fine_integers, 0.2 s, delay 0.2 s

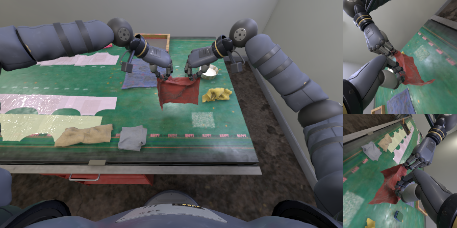R 579 -93 1116, 26 4 -97, 2 100 4, 0, tips 16 41 123, 24 55 126, 6 52 125, -11 43 56, -22 42 51. L 578 36 1117, 25 -3 -97, -2 100 -4, 0, tips 17 -40 123, 24 -55 126, 7 -53 125, -10 -43 56, -22 -42 51. Base. Head 0 55. Camera 122 0 1499, 57 0 -82, 0 -100 0
57860,-9290,111623,420,28814,573,0,1554,4127,12297,2384,5458,12577,568,5237,12507,-1052,4266,5616,-2186,4175,5129,57763,3599,111718,-429,28855,-486,0,1706,-3999,12282,2438,-5451,12551,678,-5250,12475,-1002,-4322,5596,-2214,-4163,5127,0,0,0,6,9602

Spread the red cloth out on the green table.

57857,-9289,111627,421,28813,573,0,1726,5853,11574,2088,4408,12059,524,4326,11993,-1074,4289,5589,-2114,4148,5168,57761,3603,111721,-427,28854,-485,0,1736,-5641,11643,2146,-4325,12087,562,-4360,11997,-1009,-4338,5560,-2180,-4165,5136,0,0,2,3,9602
